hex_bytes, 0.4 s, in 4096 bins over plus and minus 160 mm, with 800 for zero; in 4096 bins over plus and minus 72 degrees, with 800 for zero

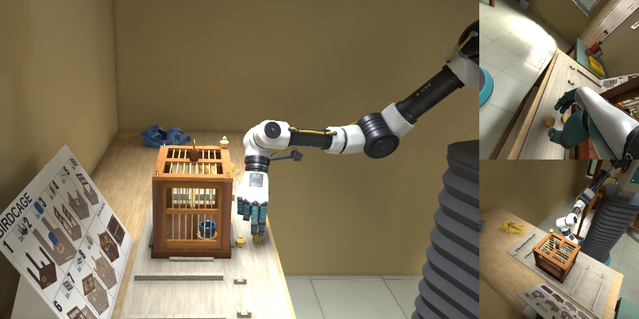R 76 559 1036, 0 100 0, -8 0 -100, 37, tips 15 20 124, 23 73 125, 6 73 125, -10 40 66, -21 39 59. Base. Camera 621, 2 34 94, 100 -5 0

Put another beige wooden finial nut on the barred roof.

8087F795B8067F77FE9CB800800800800800800800800800800800800800800800800800800
